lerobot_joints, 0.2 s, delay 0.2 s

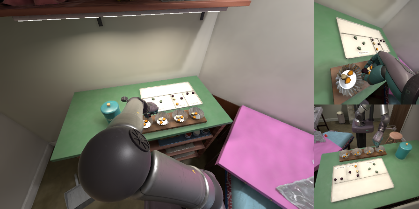R joints -85 36 -61 112 -5 33 72, 469 179 99, 0 0 -100, 82 -57 0, 7, tips 15 31 124, 16 62 125, 7 44 66, -10 42 59, -22 40 53. Torso joints 647. Base. Camera 20 152 691, 67 -3 -74, -5 -100 0
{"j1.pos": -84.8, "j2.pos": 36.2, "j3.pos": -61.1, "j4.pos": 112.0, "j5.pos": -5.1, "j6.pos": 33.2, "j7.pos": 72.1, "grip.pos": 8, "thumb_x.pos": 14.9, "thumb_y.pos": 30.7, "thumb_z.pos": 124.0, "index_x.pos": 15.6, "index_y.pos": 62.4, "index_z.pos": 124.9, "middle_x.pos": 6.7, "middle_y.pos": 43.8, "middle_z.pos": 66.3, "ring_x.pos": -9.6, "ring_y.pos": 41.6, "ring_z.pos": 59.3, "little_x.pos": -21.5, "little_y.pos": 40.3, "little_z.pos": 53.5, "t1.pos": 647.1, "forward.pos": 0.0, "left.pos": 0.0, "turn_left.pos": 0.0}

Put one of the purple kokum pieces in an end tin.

{"j1.pos": -87.4, "j2.pos": 43.0, "j3.pos": -58.6, "j4.pos": 113.2, "j5.pos": -1.1, "j6.pos": 32.7, "j7.pos": 80.1, "grip.pos": 0, "thumb_x.pos": 15.5, "thumb_y.pos": 35.9, "thumb_z.pos": 122.6, "index_x.pos": 15.8, "index_y.pos": 58.2, "index_z.pos": 123.9, "middle_x.pos": 6.6, "middle_y.pos": 43.8, "middle_z.pos": 66.8, "ring_x.pos": -9.7, "ring_y.pos": 41.0, "ring_z.pos": 60.0, "little_x.pos": -21.3, "little_y.pos": 40.3, "little_z.pos": 53.4, "t1.pos": 647.1, "forward.pos": 0.1, "left.pos": 0.0, "turn_left.pos": 0.0}
